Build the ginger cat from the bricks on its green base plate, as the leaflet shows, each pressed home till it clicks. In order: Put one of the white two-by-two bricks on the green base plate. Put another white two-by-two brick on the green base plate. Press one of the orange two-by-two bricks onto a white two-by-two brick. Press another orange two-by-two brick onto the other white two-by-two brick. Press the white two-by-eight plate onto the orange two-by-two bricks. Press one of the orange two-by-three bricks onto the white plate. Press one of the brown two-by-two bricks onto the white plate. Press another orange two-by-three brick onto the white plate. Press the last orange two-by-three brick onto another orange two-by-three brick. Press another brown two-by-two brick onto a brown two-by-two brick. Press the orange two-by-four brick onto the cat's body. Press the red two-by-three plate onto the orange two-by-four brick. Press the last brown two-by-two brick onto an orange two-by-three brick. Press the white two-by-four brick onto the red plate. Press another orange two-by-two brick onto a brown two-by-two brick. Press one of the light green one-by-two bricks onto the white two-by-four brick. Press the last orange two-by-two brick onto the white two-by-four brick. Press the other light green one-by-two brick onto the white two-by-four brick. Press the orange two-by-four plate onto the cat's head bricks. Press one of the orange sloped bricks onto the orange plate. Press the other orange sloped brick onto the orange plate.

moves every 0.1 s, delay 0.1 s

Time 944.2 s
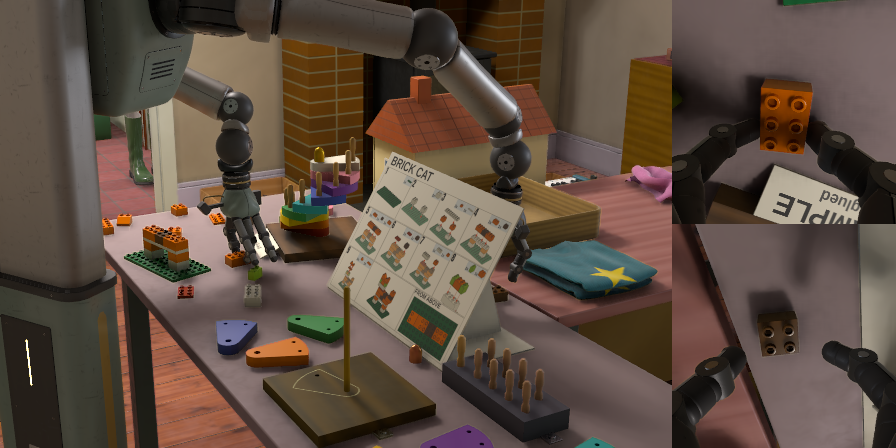C518 R582671696493600498406493466053t500464645i523602629m500535646r477602629e541552659 L453680748503600494444507583026t500523645i523399630m500478646r477400632e389575776

L499498499i500508506m500537481r500506505
L499496499t500475489i500506505m500537481r500507505
L499492500500502499500i500507504r500506504
L497488500500505500500i500507504r500505504
L494484500500509500500i500506504r500507504
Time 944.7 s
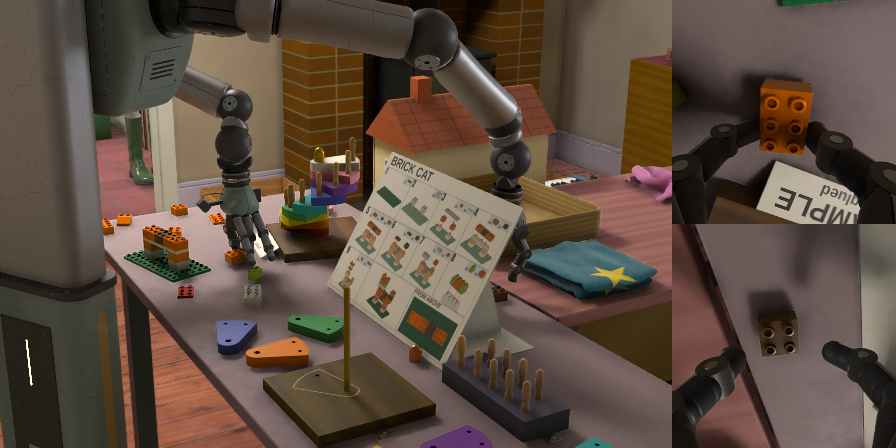C518 R582671696493600498406493466053t500464645i523602629m500535646r477602629e541552659 L453678748504600494446507584025t500522644i523410639m500479646r477409638e388574777

L490480501500514500500i500507504
L483476502500520500500
L475473503500525500500i500504502r500504502e488475516
L466472504500527500500i500504502r500505502
L459472505500528500500
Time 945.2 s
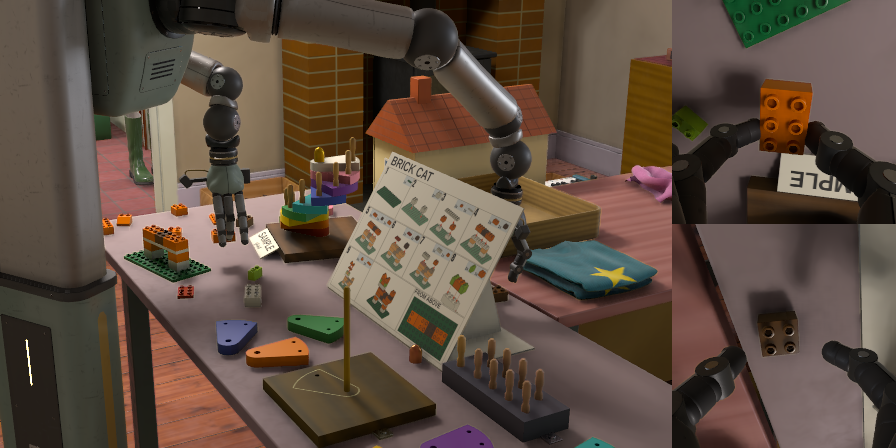C518 R582671696493600498406493466053t500464645i523602629m500535646r477602629e541552659 L444665749502600493479507597025t500522644i523418643m500479646r477416643e384565783

L454476505500529500500r500504502
L451479506500529500500
L451484506500529500500
L453490505500529500500
L458497504500529500500
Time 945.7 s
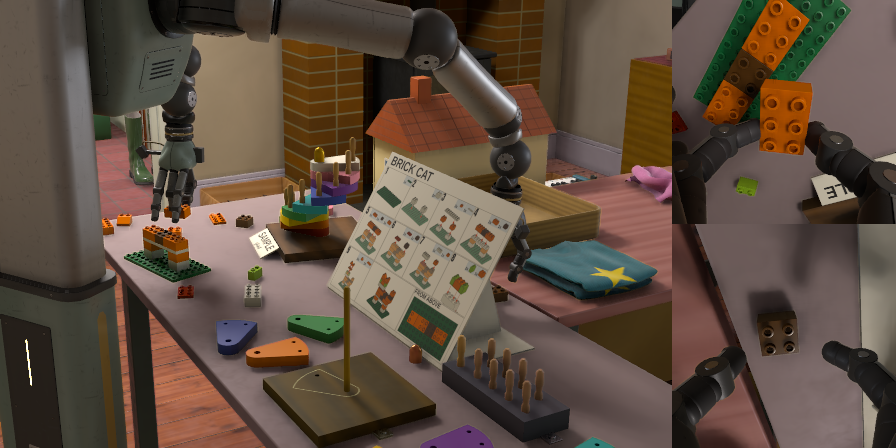C518 R582671696493600498406493466053t500464645i523602629m500535646r477602629e541552659 L419654752498600494533507594025t500522644i523421645m500479646r477421645e365554791

L465503504500527500500e478492502
L475508502500523501500
L484511501500519501500
L492510501500513500500
L496508500500508500500
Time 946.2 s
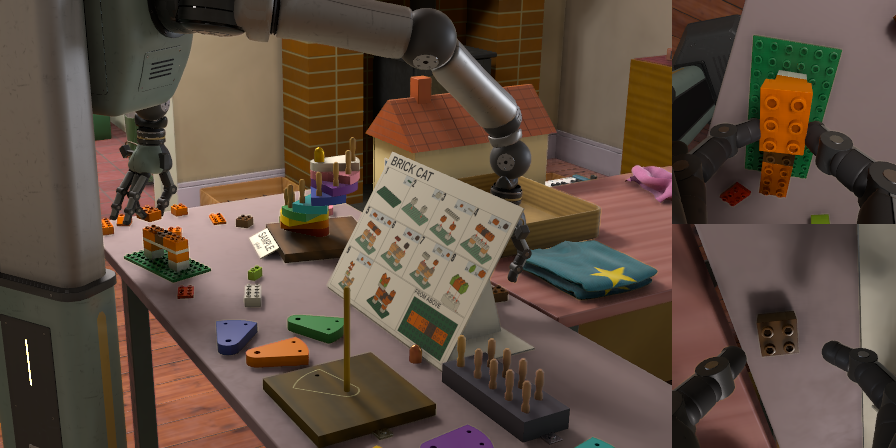C518 R582671696493600498406493466053t500464645i523602629m500535646r477602629e541552659 L405657754495600495570507571025t500522644i523421645m500479646r477421645e354551793

L498505499500504500500
L499503499500502500500
L499501500
hold
hold
L500501499500499500500
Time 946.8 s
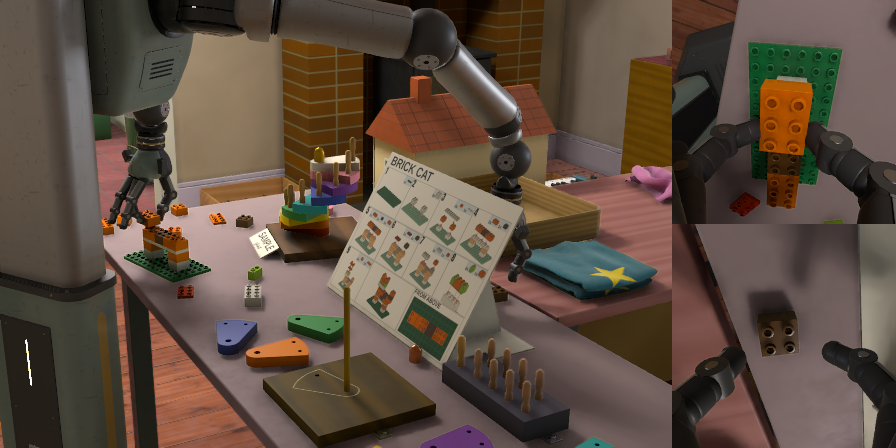C518 R582671696493600498406493466053t500464645i523602629m500535646r477602629e541552659 L405660754494600495574507567025t500522644i523421645m500479646r477421645e355552792

L502503499501499500500
L502503499501499500500
L500503499
L499502499
L498502499
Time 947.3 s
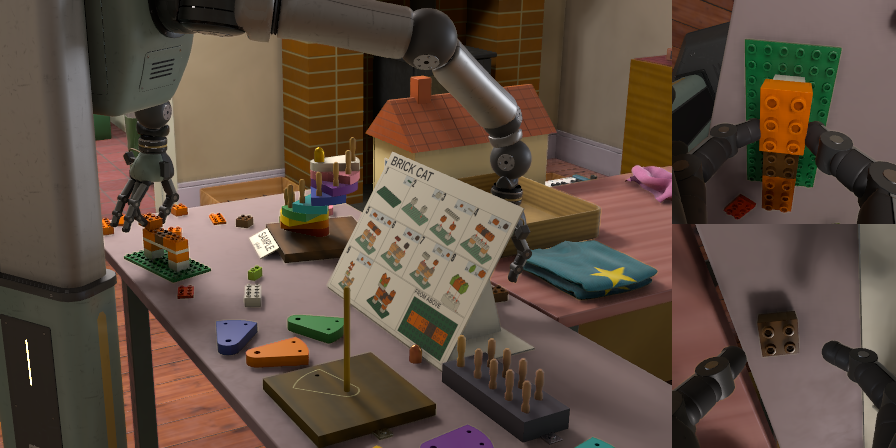C518 R582671696493600498406493466053t500464645i523602629m500535646r477602629e541552659 L406661754494600496573507568025t500522644i523421645m500479646r477421645e356553792

hold
hold
L499504500
L499508500
L499510500
L499509500499500500500
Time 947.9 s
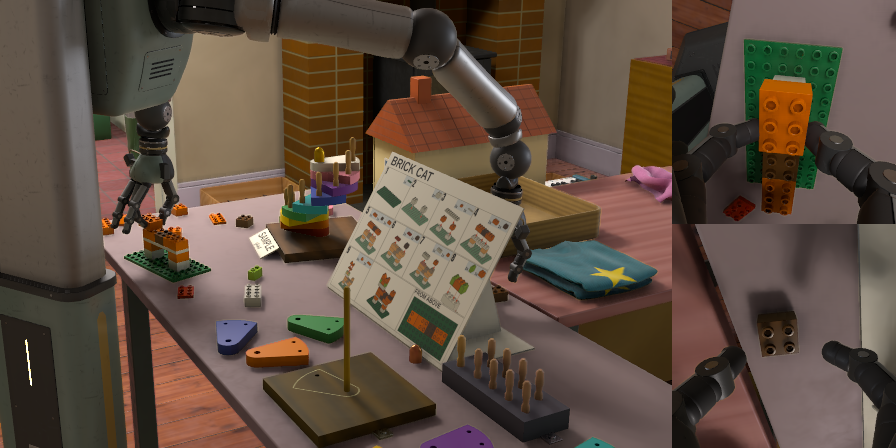C518 R582671696493600498406493466053t500464645i523602629m500535646r477602629e541552659 L406662754494600496573507568024t500521644i523421645m500479646r477421645e356554792

R499499500 L498509500
hold
L498508499
hold
Lt500482493i500501500m500530488r500501500
L498505499t500494498m500511497
L498503499t500501500i500499500m500501500r500499500
L498502499i500499500m500500501r500499500
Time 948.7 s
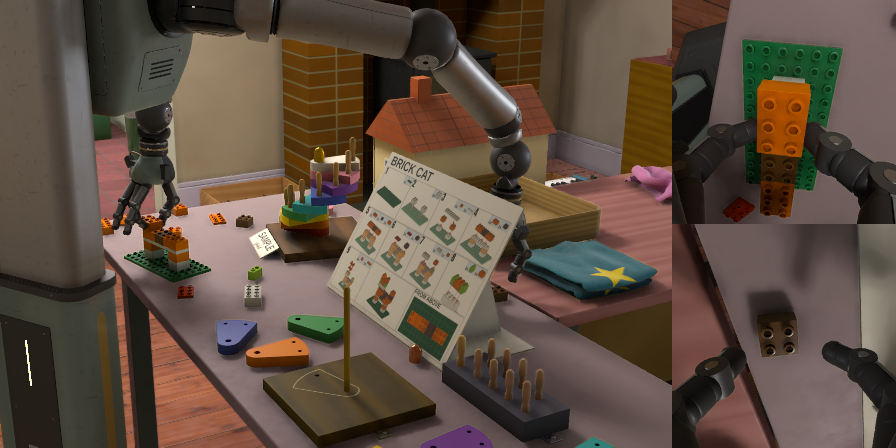C518 R582672696493600498406493466053t500464645i523602629m500535646r477602629e541552660 L406663754494600496573507568025t500520643i523422645m500477645r477422645e356555792

L498500499t500501500m500500501
Lt500501500
Lt500503500m500499499
L499498499t500509501i500493496m500494500r500492496
L499496500t500515501i500487492m500488500r500486492
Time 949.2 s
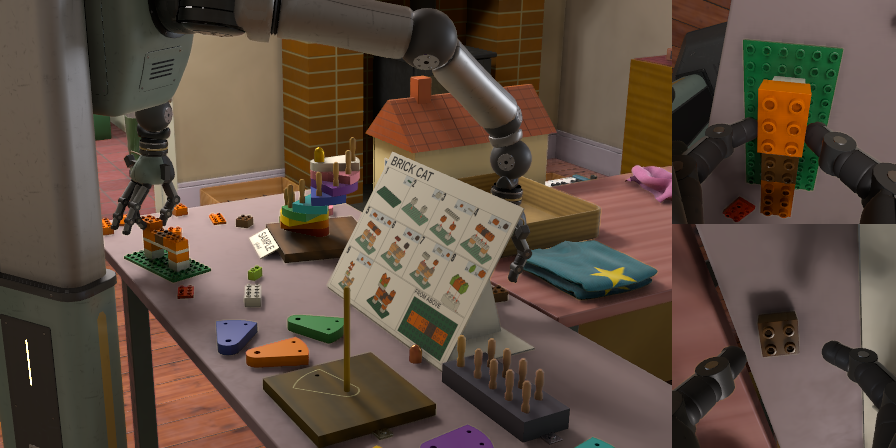C518 R582671696493600498406493466053t500464645i523602629m500535646r477602629e541552659 L406663754494600495573508568031t500524643i523420645m500475646r477421645e356555792

L498491501500501499500i500483489m500491500r500486492
L496487503t500508501i500487491m500495500r500488492
L491483508500503500500i500489492r500491493
L486482515500504500500i500493494
L480486523500505500500r500496497
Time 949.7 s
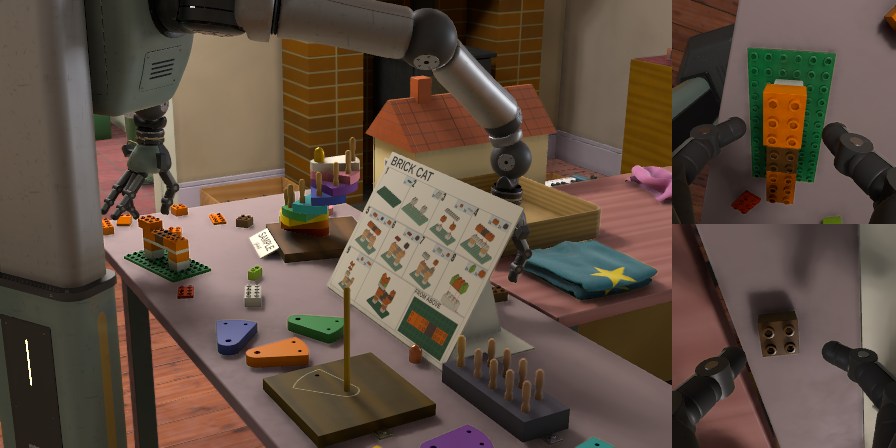C518 R582671696493600498406493466053t500464645i523602629m500535646r477602629e541552659 L403656757494600496575507565053t500537645i523400632m500466646r477403634e353551793

L474490530500506500500i500499499r500493494e468483499
L470497535500506500500i500496496r500496497e464485497
L468503538500505500500i500496496r500497497
L467507539500506499500
L467510538500506499500i500496496
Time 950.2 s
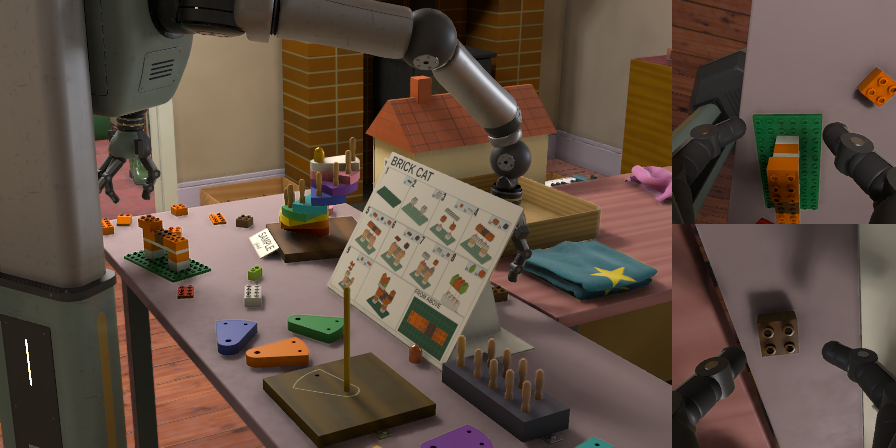C518 R582671696493600498406493466053t500464645i523602629m500535646r477602629e541552659 L390654773494600496581508558054t500537645i523400632m500466646r477399630e334543791

L467514538500506500500i500496496
L469516537500506500500
L473519533500506500500e491503496
L476521528501506500500e496503498
L481522521501506499500
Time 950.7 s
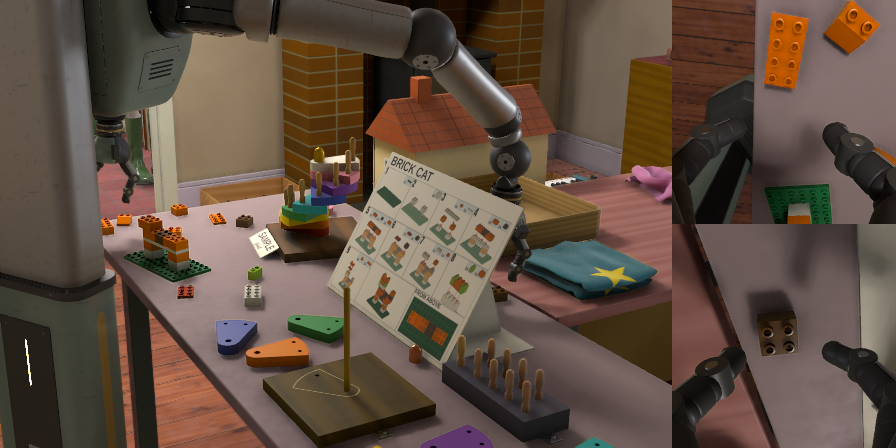C518 R582671696493600498406493466053t500464645i523602629m500535646r477602629e541552659 L372663795493600496588508547054t500537645i523401632m500466646r477398629e321543787

L486521514501505499500
L492516509501504500500
L496512504500503500500
L499508501e501509499
L499504499e499509498
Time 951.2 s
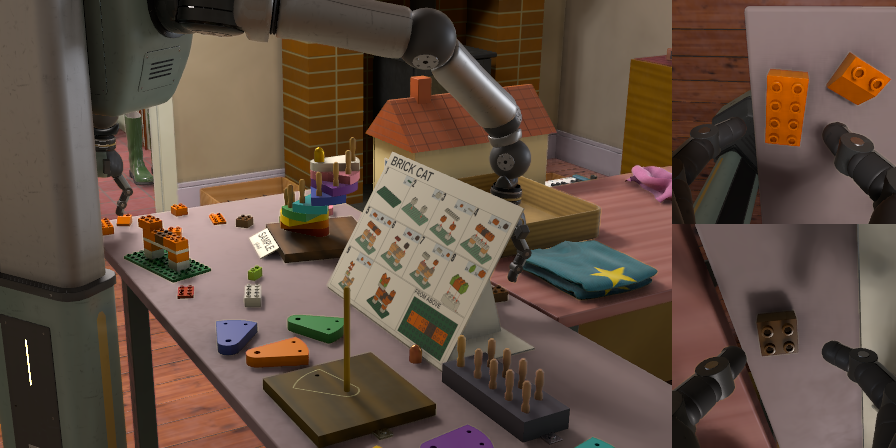C518 R582671696493600498406493466053t500464645i523602629m500535646r477602629e541552659 L367672801494600497591507540054t500537645i523401632m500465646r477398629e321547787

L499501499
L499501500
hold
hold
L500499499
hold
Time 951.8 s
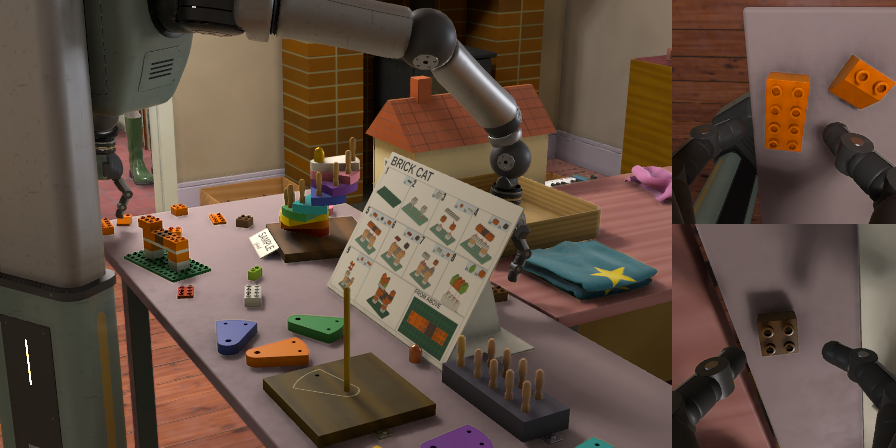C518 R582671696493600498406493466053t500464645i523602629m500535646r477602629e541552659 L367674801494600497591507540054t500537645i523401632m500465646r477398629e321549786

hold
hold
R500506500t500504500m500497500
R501513500t500507500m500493500
R501515500t500510500m500490500
R500511499t500512500m500489500
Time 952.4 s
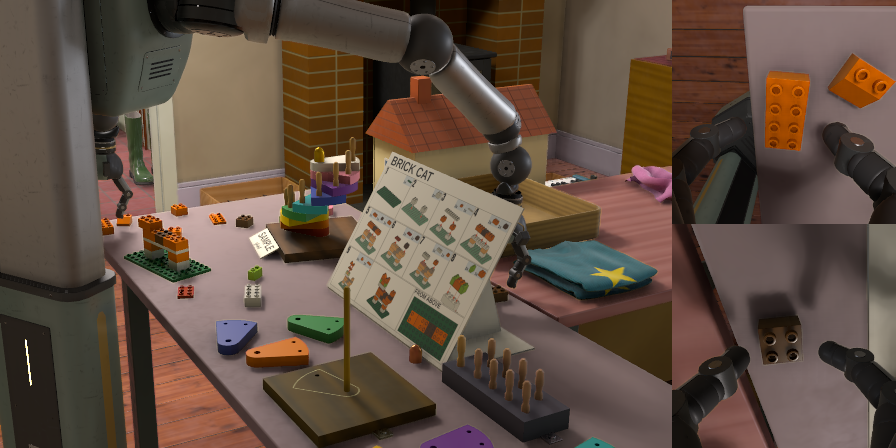C518 R583675696493600498406493466045t500467645i523602629m500531646r477602629e540555661 L367673801494600497591507540054t500537645i523401632m500465646r477398629e321549786

R499506499t500509500
R499502499t500507498i500498501m500490498r500499501
R499500499t500501500i500500499m500501500r500500499
R499500499t500510497i500498502m500486496r500498501
Rt500520493i500497503m500472488r500495504
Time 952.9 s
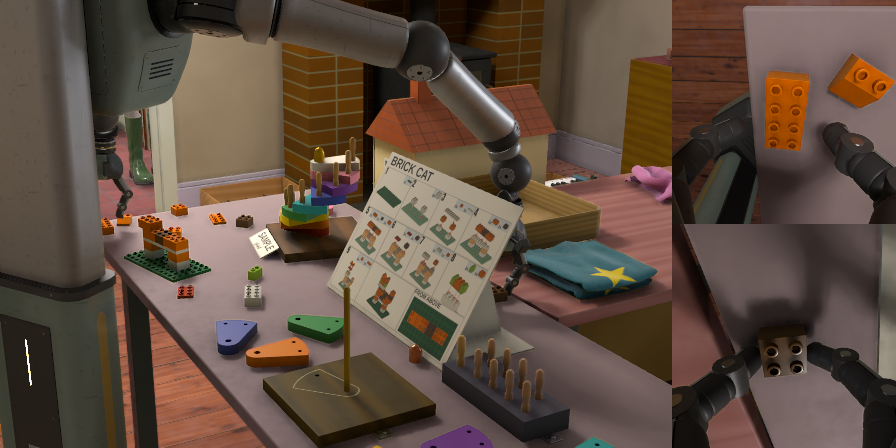C518 R583678696493600498406493466029t500476645i523601630m500523646r477601630e539558663 L367673801494600497591507540054t500537645i523401632m500465646r477398629e321549786

Rt500526489i500494505m500463481r500494505
Ri500494505r500494505
Rt500525489i500494505m500463481r500494505
Ri500493505r500493505
R499497499r500493504
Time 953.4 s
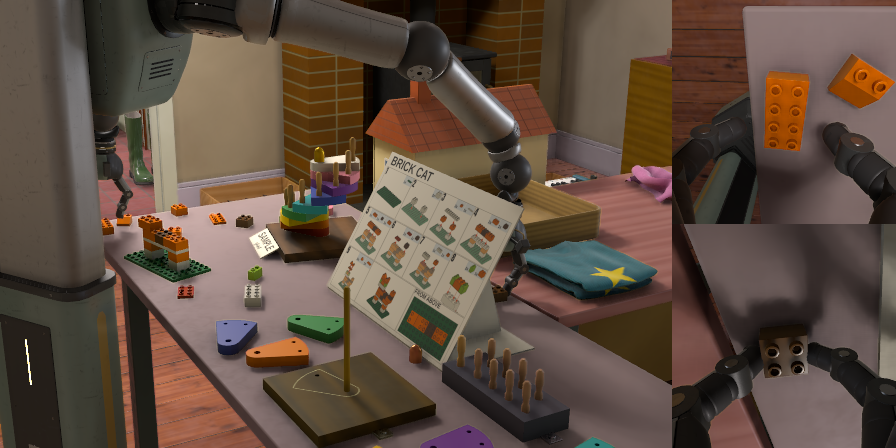C518 R583678696493600498406493466025t500478644i523595636m500521646r477594636e539558663 L367673801494600497591507540054t500537645i523401632m500465646r477398629e321549786

R499495500500499500500i500494504r500493504
R500489500i500493504r500493504
R501483500r500493504
R501474500500499500500r500493504
R502467500i500496502r500494503
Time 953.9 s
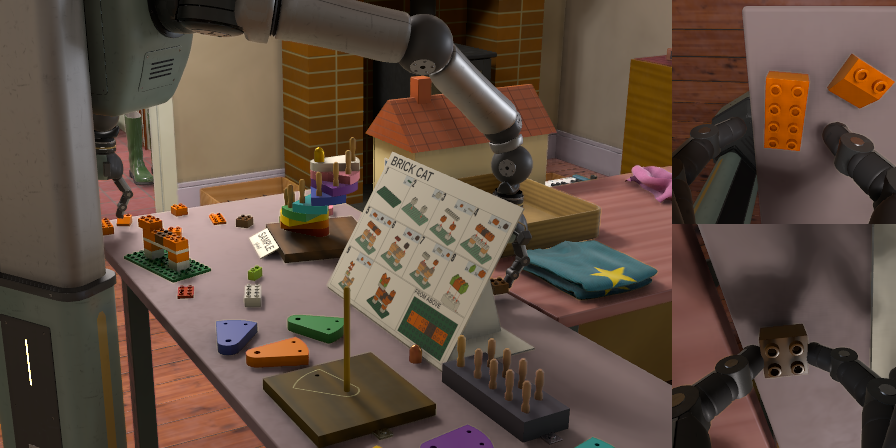C518 R583673697493600498406493465025t500478644i523585642m500521646r477583643e540555662 L367673801494600497591507540054t500537645i523401632m500465646r477398629e321549786

R502459500500498500500
R502454501499498500500i500496502r500497501
R502449502499498500500
R502447502500498500500e504472492
R501447502500498500500e502474492
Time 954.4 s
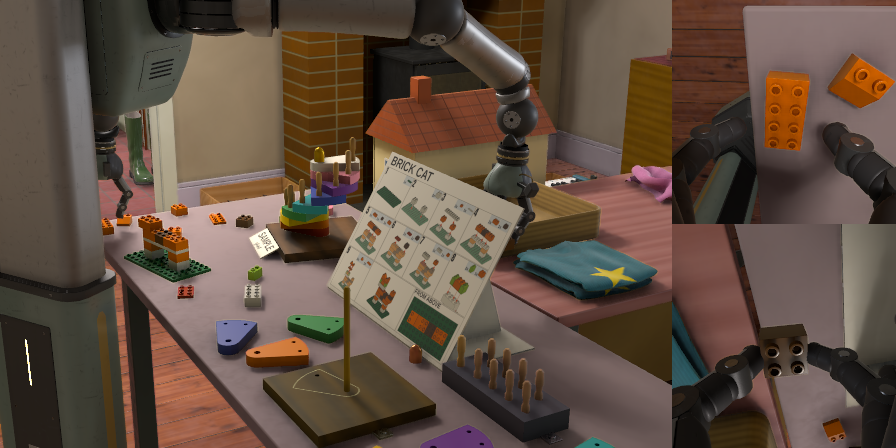C518 R585649698494600497408493462025t500478644i523580644m500521646r477577645e543541654 L367673801494600497591507540054t500537645i523401632m500465646r477398629e321549786

R500448502500498501500i500498501e499478496
R499446503500498501500e499478498
R497446505500498500500e499479499
R495448506499498500500e498478501
R492449507499498500500
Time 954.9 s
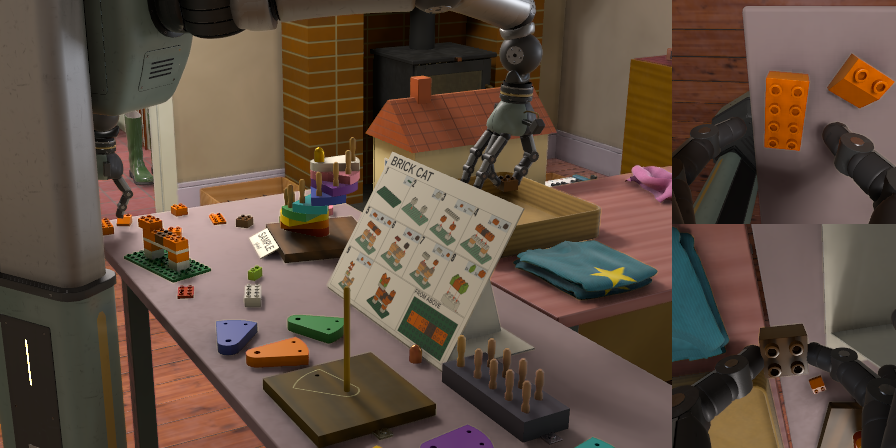C518 R585623699494600498409493459025t500478644i523579645m500521646r477577645e543528648 L367673801494600497591507540054t500537645i523401632m500465646r477398629e321549786

R486454509499498500500e496475504
R480460512500498500500e495471504
R472470515500498500500e495476503
R464481517500498501500e496483503
R458493519500498501500
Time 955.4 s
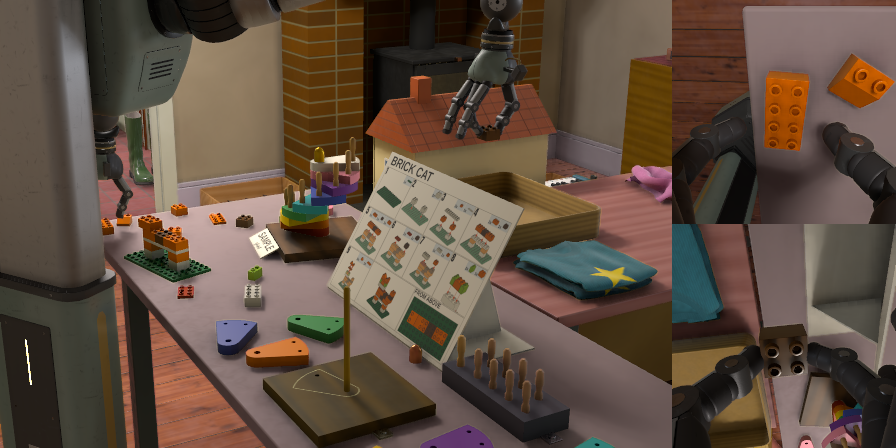C518 R575599707494600497411494455025t500478644i523578645m500521646r477577645e541514647 L367673801494600497591507540054t500537645i523401632m500465646r477398629e321549786

R454500521500498500500
R452506522500498500500
R452508522500498501500
R452508521500498501500
R452508520500498501500e498497520
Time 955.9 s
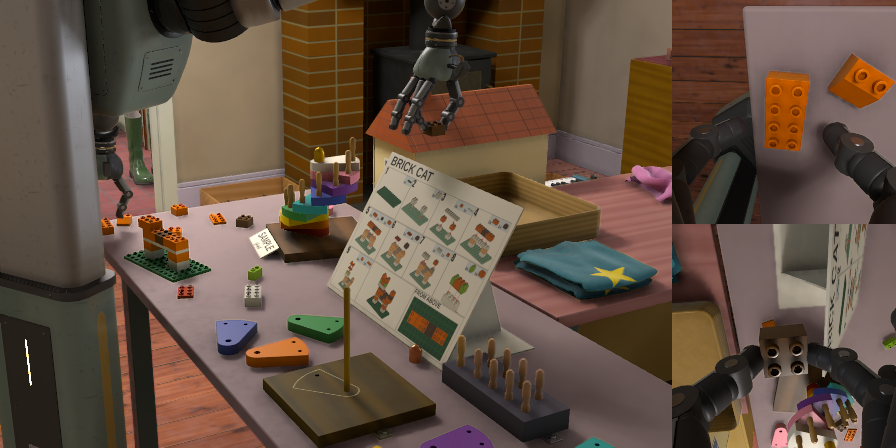C518 R550601719494600496413493451025t500478644i523578645m500521646r477577645e541513650 L367673801494600497591507540054t500537645i523401632m500465646r477398629e321549786

R452509519500498501500e497495522
R452509518500498500500
R451510517501498500500
R451511516501498501500
R451511515500498501500
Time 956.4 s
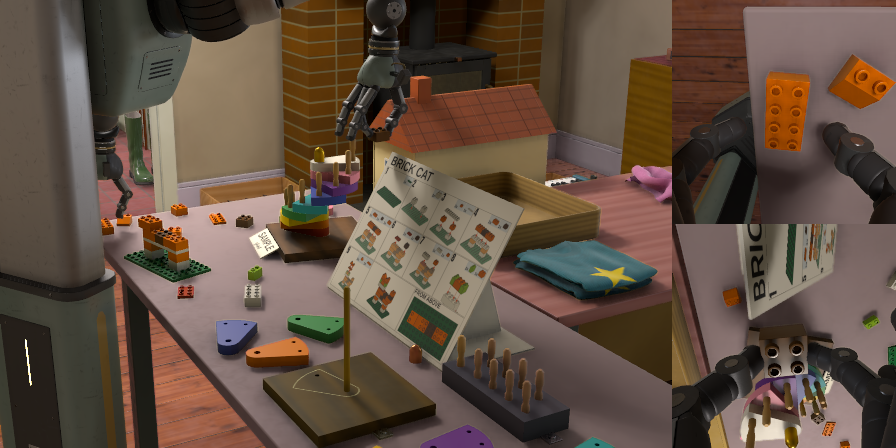C518 R523606730495600496415493448025t500478644i523578645m500521646r477577645e540512662 L367674801494600497591507540054t500537645i523401632m500465646r477398629e321549786

R452512514500498500500e492500533
R451513513500498500500e490501535
R451513511500498501500e489503534
R451513510501498501500
R451514509501498500500
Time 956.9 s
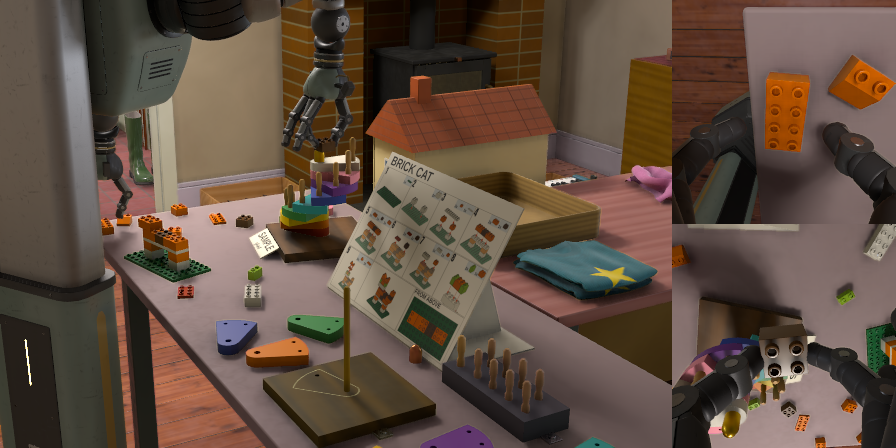C518 R496614738494600496417493445025t500478644i523578645m500521646r477577645e535513680 L367674801494600497591507540054t500537645i523401632m500465646r477398629e321549786

R451515508500497500500
R451516507
R451517506500498500500
R451517505501498500500e474512537
R451517504501498501500e471511535
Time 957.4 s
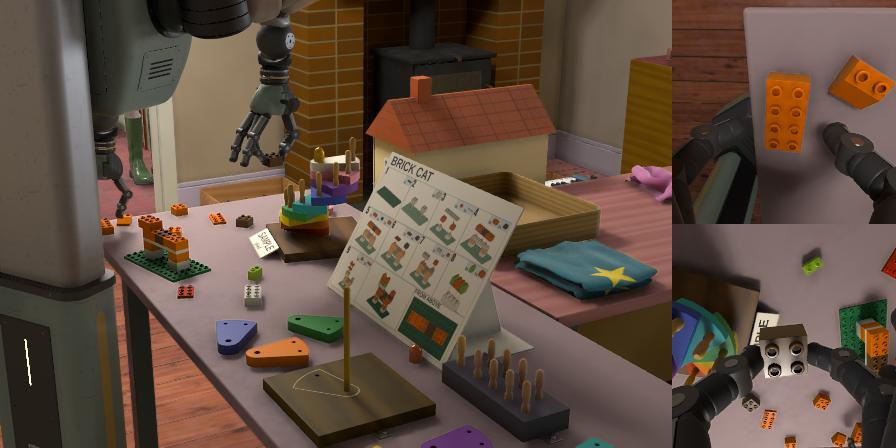C518 R469623742495600495419493441025t500478644i523578645m500521646r477577645e524519700 L367674802494600497591507540054t500537645i523401632m500465646r477398629e321549786

R451517503500498501500
R452517503500498500500
R452518503501498500500
R452519502501497500500
R451519502
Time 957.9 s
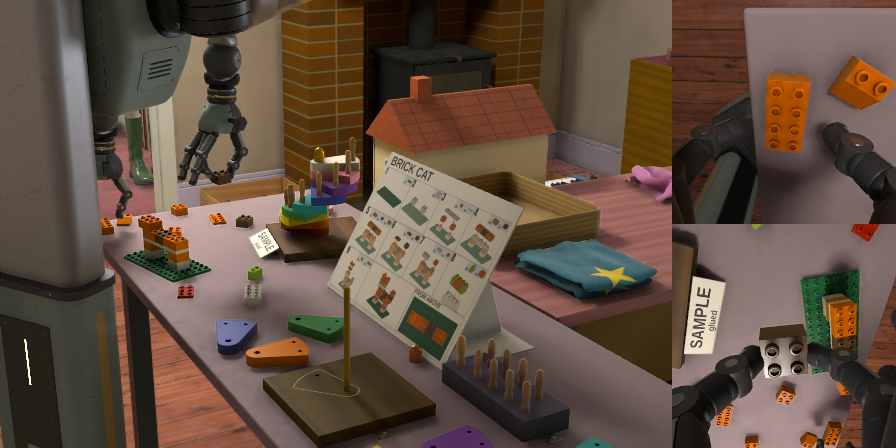C518 R441633745495600495422493438025t500478644i523578645m500521646r477577645e507527719 L366674802494600497591507540054t500537645i523401632m500465646r477398629e321549786

R453519502500498500500
R456521502500498501500e460518519
R461524501501498501500
R467526501501498500500
R477526500501498500500
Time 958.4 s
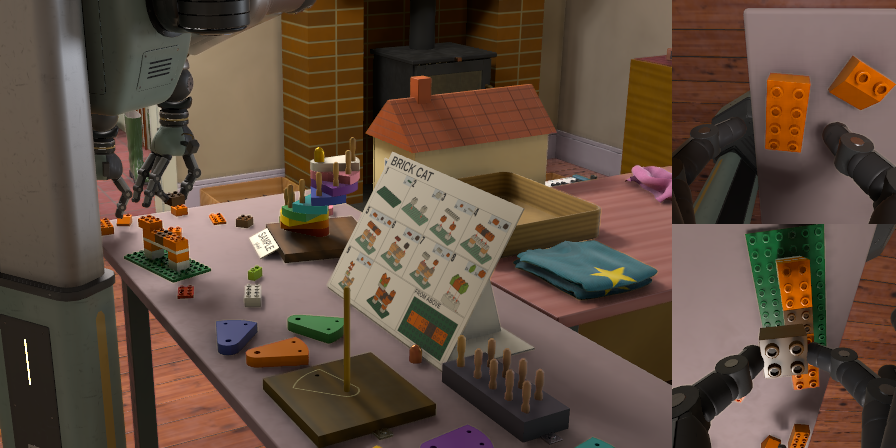C518 R417646747495600495424493435025t500478644i523578645m500521646r477577645e485537731 L366674802494600497591507540054t500537645i523401632m500465646r477398629e321549786

R485524500501498500500
R492519500
R496514499500499501500
R499508498
R500504498e500508499
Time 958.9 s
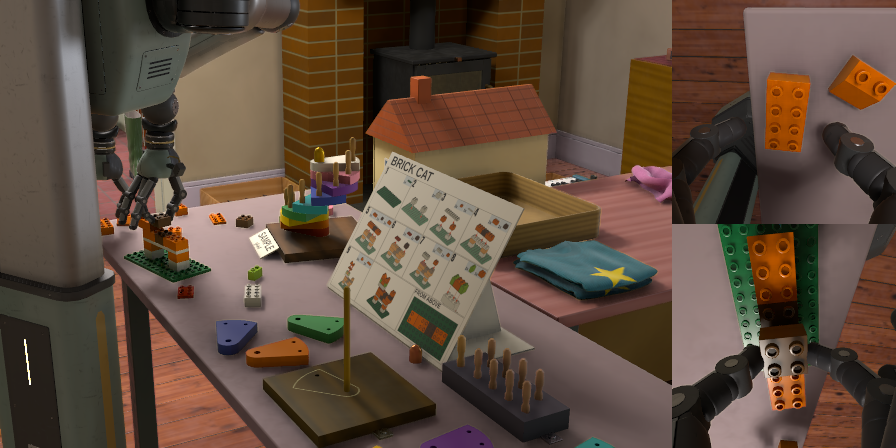C518 R411657747495600495426493433025t500478644i523578645m500521646r477577645e475547733 L366674802494600497591507540054t500537645i523401632m500465646r477398629e321549786

Re501506499
hold
hold
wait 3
R502500498
hold
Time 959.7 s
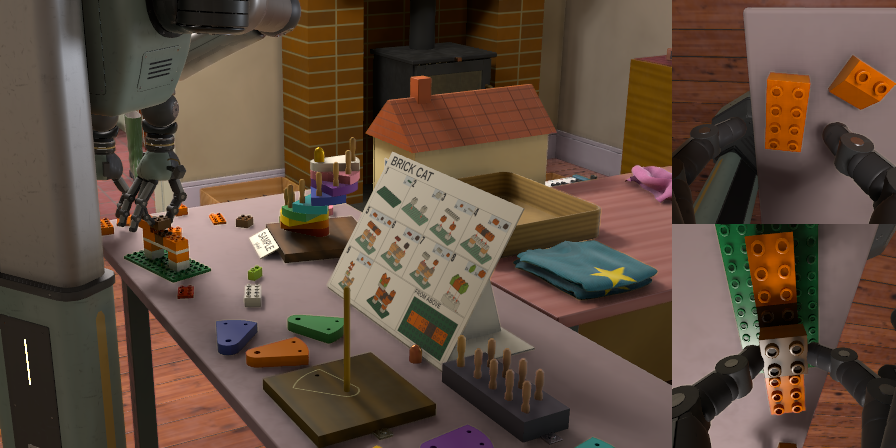C518 R410657747495600495426493433025t500478644i523578645m500521646r477577645e475549732 L366674802494600497591507540054t500537645i523401632m500465646r477398629e321549786

hold
hold
R500500500501500500500
R499501501
R498502501501499500500
R498503501
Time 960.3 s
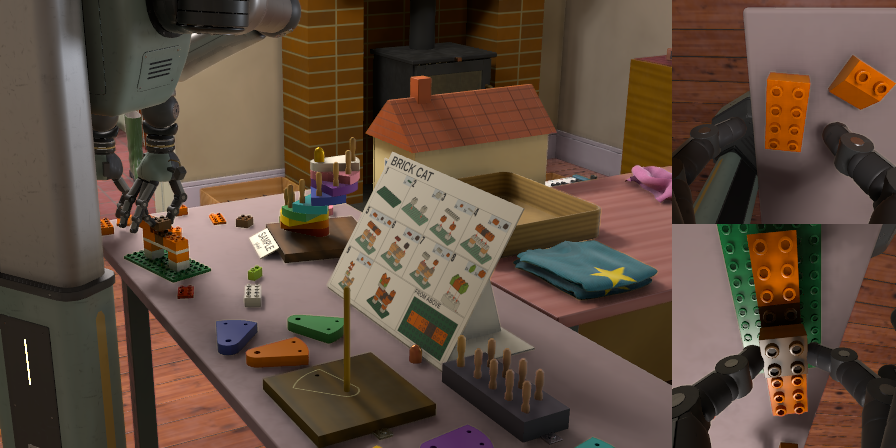C518 R411658748495600496426493433025t500478644i523578645m500521646r477577645e476549732 L366674802494600497591507540054t500537645i523401632m500465646r477398629e321549786

R499503500
R500502499
R501501499
R501501499
hold
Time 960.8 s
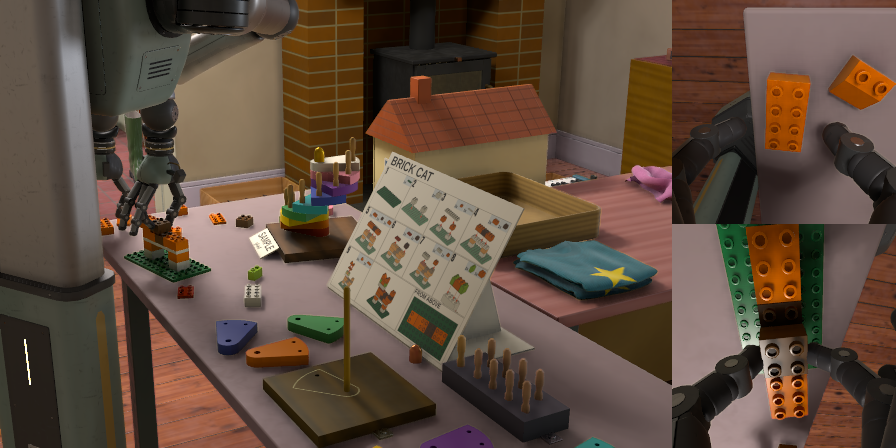C518 R410660748495600496427493432025t500478644i523578645m500521646r477577645e475550732 L366674801494600497591507540054t500537645i523401632m500465646r477398629e321549786

hold
R500504499501500500500
R501508499e502512497
R501510499501501501500e503517496
R501510499e503515496
R501509499500500500500e499510498
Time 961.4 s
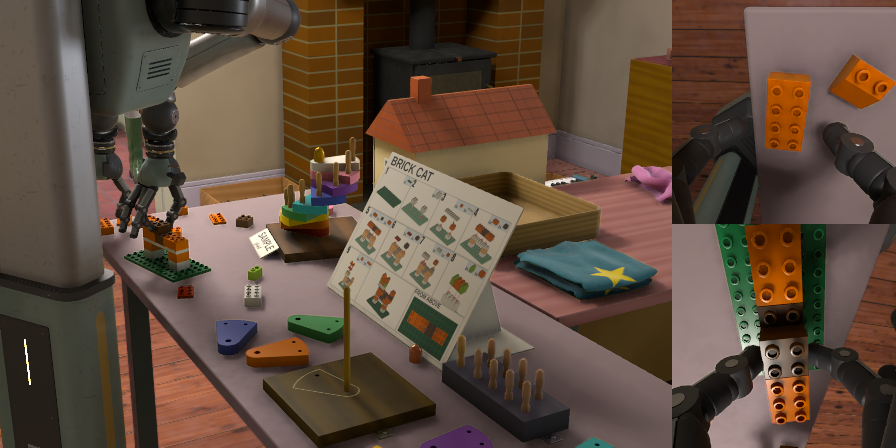C518 R410661748494600497426494433024t500479644i523578645m500521645r477577645e476553731 L366673801494600497591507540054t500537645i523401632m500465646r477398629e321549786

Re497508499
hold
hold
R500505498t500518493m500471488 L500505499t500498500i500496497m500501500
R500503499t500506498m500489497 L500512498t500495500m500505500
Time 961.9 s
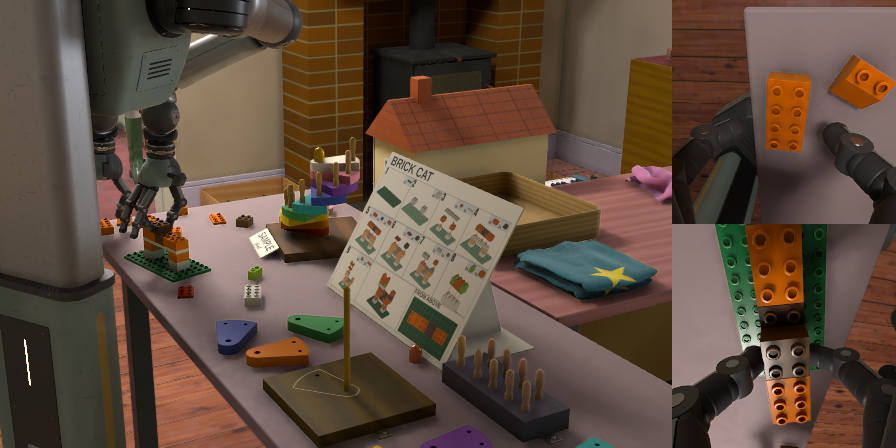C518 R410661748494600497426494433024t500479644i523578645m500522645r477577645e476554731 L366674801494600497591507540054t500537645i523401632m500465646r477398629e321549786

R501501499t500499500m500500501 L500513498t500491500m500508500
R501500499501500500500 L500509499t500489500m500511500
Rm500499500 L500505499t500488500m500511500
R500500498t500499500m500500499 L500502498t500497500m500503500
R500499498t500497500m500502499 Lt500489497i500503502m500515496r500503503
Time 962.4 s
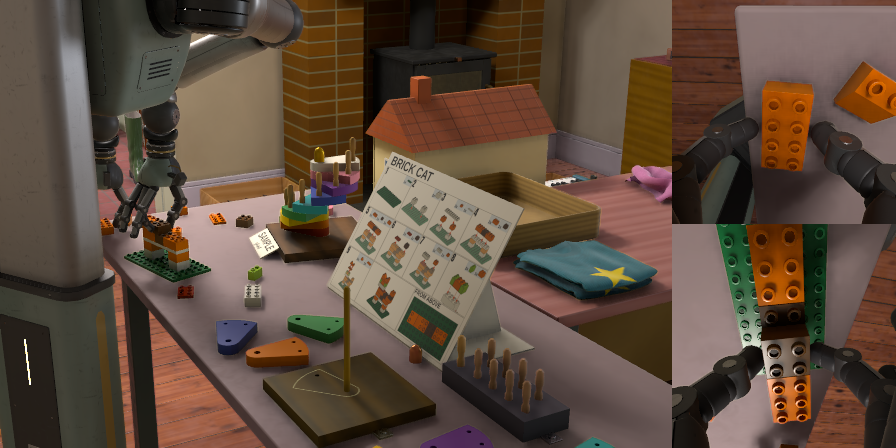C518 R410661749494600498426494433029t500478644i523578645m500524646r477577645e477554731 L366679801494600497591507540033t500527645i523397629m500476646r477398629e323553786

R500496498t500491500i500508496m500506500r500508496 Lt500496499i500501500m500506499r500500501
R501491498t500486501i500514492m500511501r500514492 Lt500486495i500504503m500519493r500504504
R503487497i500514492m500509501r500514492 Lt500477491i500505504m500531485r500505504
R507483494t500493501i500513491r500513492 L500497499t500474489i500506504m500536481r500507506
R512480490500500499500i500510492r500510493 L501495499i500506505r500507505
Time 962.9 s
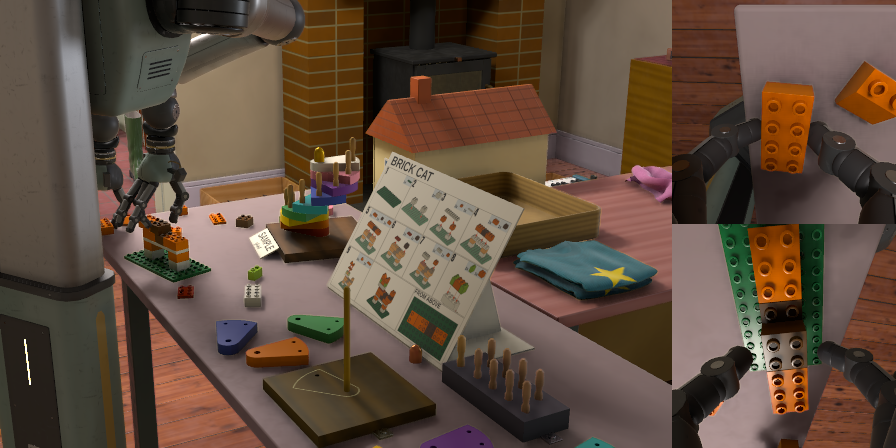C518 R411658748494600498426494433049t500466645i523590639m500533646r477588639e478552731 L366680801494600497591507540025t500523644i523401632m500480646r477402633e323553786

R519481485i500508493r500508494 L502490497500499500500i500507504r500505504
R527484480501500499500i500506495r500507494 L503484495i500507504m500536481
R532489475501500499500r500505496 L507478490500498500500i500507504r500505503
R536494472500500498500 L512474485501497501500r500503502
R538498471e532493485 L517472478500496501500i500504502r500502501
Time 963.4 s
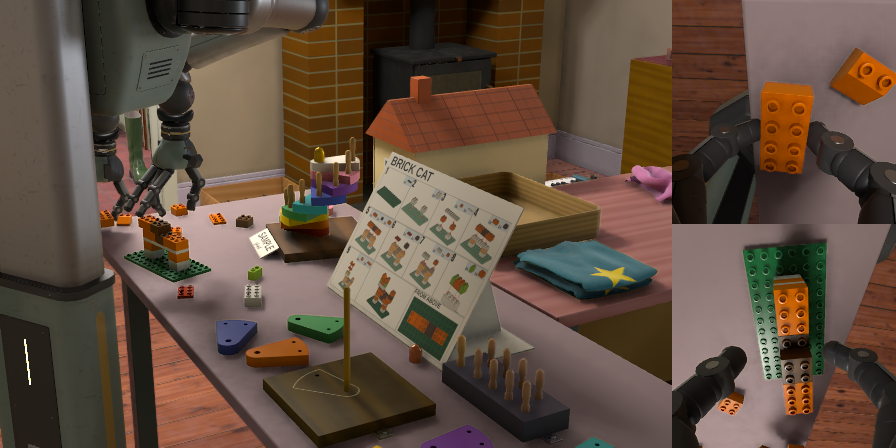C518 R423649740495600499426496433053t500464645i523602630m500535646r477601630e491546727 L368673799494600497591507542025t500522644i523412639m500480645r477410639e321550786

R538501471500500499500 L522471472500495500500i500504502r500503502
R535503473500500499500 L526474467500495500500
R532503475500500499500 L529475464500496500500
R527502479500500499500 L531477461500496501500i500502502
R522502483500500498500 L532479460500496501500r500499499e531498511
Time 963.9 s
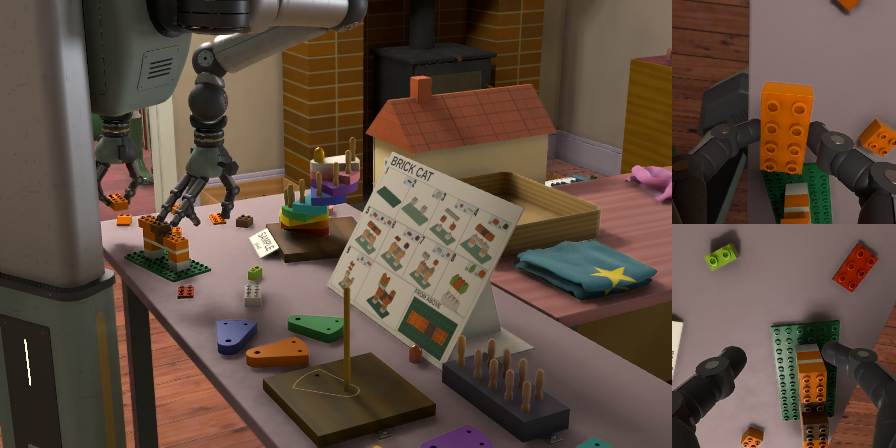C518 R440649726498600499426498433053t500464645i523602629m500535646r477602629e508544718 L379660786494600497587506549025t500522644i523416641m500480645r477414642e324546788

R516501487 L532481460499496500500i500503502e536498510
R511501491 L531482461499495500500i500505503r500500499e538498509
R506500495 L532484460500495500500r500502501e546501507
R503500497 L533488459500496501500r500504502e554495507
R502500498501500499500 L533493459500496501500r500505503e557496504
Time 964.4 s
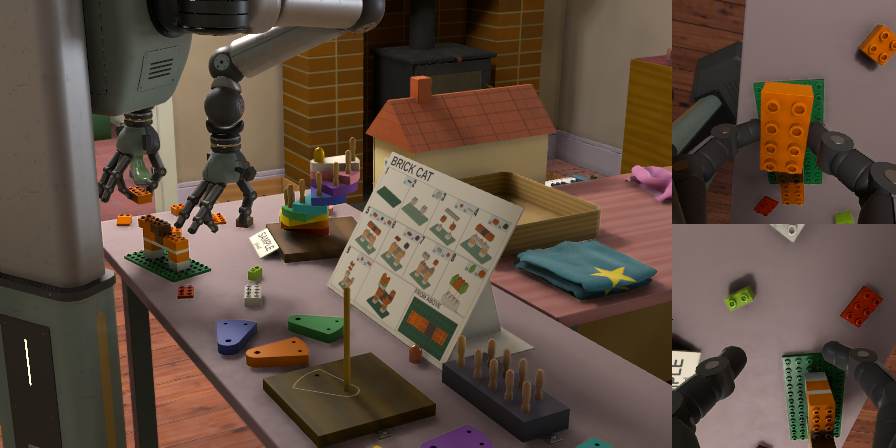C518 R450650719499600500426499433053t500464645i523602629m500535646r477602629e515544712 L399649763495600496582507556025t500522644i523421644m500480645r477415642e343545793

L532499460500495500500e557497499
R500499498500500500500 L529507463499495500500e553500495
R499499499 L524513470500495500500e544508492
L518518477500496500500
L512521484500497500500
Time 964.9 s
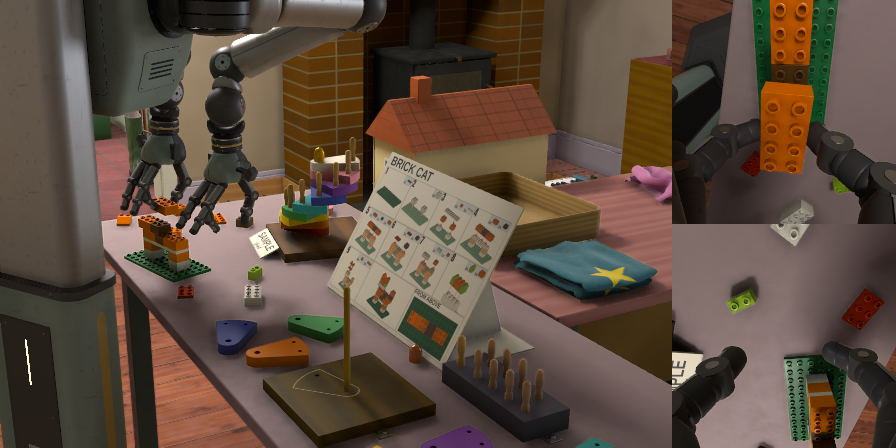C518 R451650719500600500426500433053t500464645i523602629m500535646r477602629e515544712 L415650743494600496577507563025t500522644i523422645m500480645r477420645e373545791

L506519492500497499500
L502514496500498499500
L500508498
L500504499500499500500
hold
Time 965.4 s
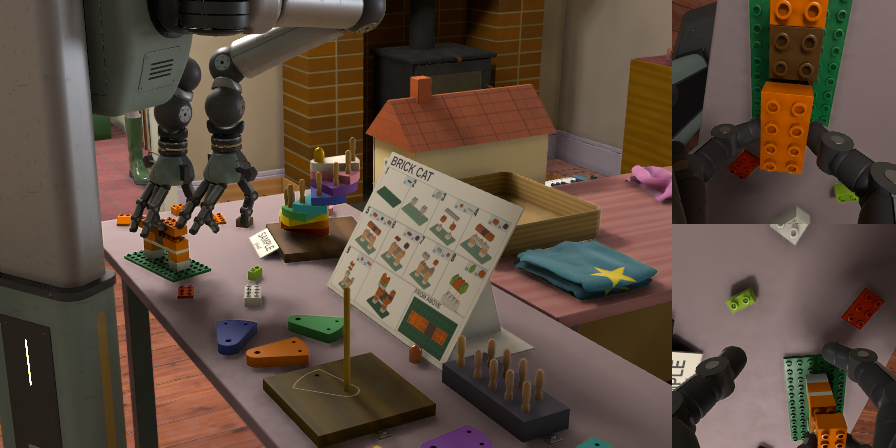C518 R451650719500600500426500433053t500464645i523602629m500535646r477602629e515544712 L419659738495600495574507566025t500522644i523422645m500480645r477420645e379553789

hold
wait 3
R499500499
R498500500
hold
R499499499
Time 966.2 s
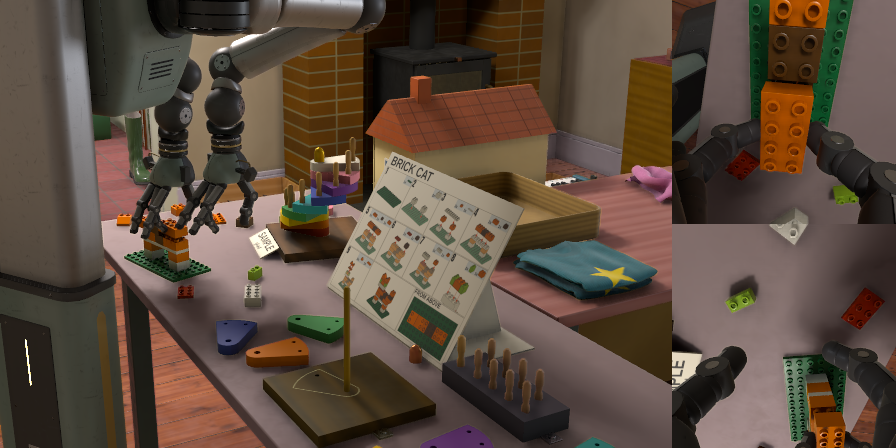C518 R450651719500600500426500433053t500464645i523602629m500535646r477602629e515544713 L419659738495600495574507567025t500522644i523422645m500480645r477420645e379553789

hold
R500499499 L499500499
L499502501500500499500
L498504503500499498500
L498503502
L499502500
